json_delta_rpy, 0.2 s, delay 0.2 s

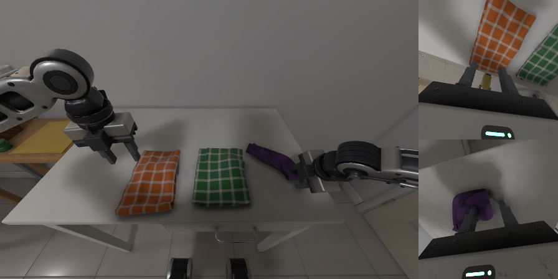R 369 -300 165, 34 2 -94, -94 -6 -34, 48. L 348 223 303, 0 0 -100, 16 -99 0, 49. Base. Head 0 45. Camera 122 0 594, 71 0 -71, 0 -100 0

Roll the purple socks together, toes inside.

{"right": {"position": {"x": 6.5, "y": 0.7, "z": -2.1}, "rotation": {"roll": 0.0, "pitch": 0.2, "yaw": -0.1}, "grip": 0.17}}
